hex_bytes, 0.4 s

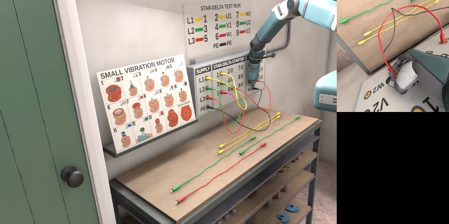R 465 401 1558, 28 65 71, -48 73 -48, 0, tips 19 37 106, 19 57 109, 7 45 63. Camera 1472, -3 33 94, 100 9 0

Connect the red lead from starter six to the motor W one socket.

80E7FF7FF801803802D877F370E8467E48EB8218007FD838
